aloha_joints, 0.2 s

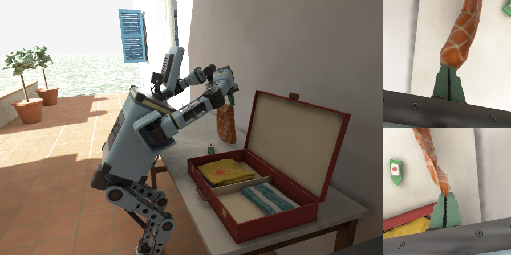R joints 145 4 -86 60 95 -99 -34, 605 -14 1129, 27 0 -96, 96 0 27, 2. L joints 139 33 -77 79 90 -105 -44, 604 217 1126, 26 1 -96, -96 -1 -26, 2. Torso joints 359. Base. Camera -127 -1388 1480, 30 90 -31, 95 -32 -3
[2.430, 0.573, -1.349, 1.371, 1.563, -1.838, -0.763, 0.02, 2.532, 0.078, -1.502, 1.045, 1.664, -1.722, -0.591, 0.02, 0.359, 0.000, 0.000, 0.000]

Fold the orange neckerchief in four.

[2.429, 0.577, -1.348, 1.373, 1.563, -1.837, -0.764, 0.00, 2.533, 0.073, -1.503, 1.041, 1.664, -1.722, -0.591, 0.00, 0.359, 0.000, 0.004, 0.000]
